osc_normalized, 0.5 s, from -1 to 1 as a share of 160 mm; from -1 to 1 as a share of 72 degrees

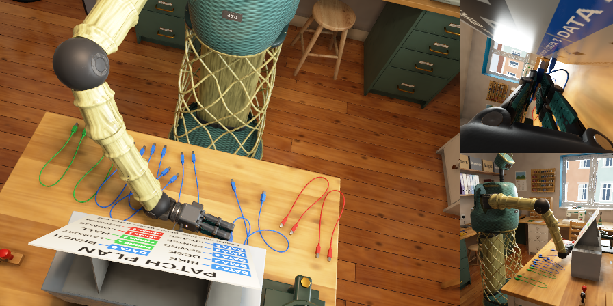R 746 126 89, 15 99 0, 0 0 -100, 11. Base. Camera 1090 76 1146, -50 1 -86, -19 98 12

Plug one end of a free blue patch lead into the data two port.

[0.065, -0.002, -0.140, 0.003, 0.000, 0.002, 1.00, 0.000, 0.000, 0.000]
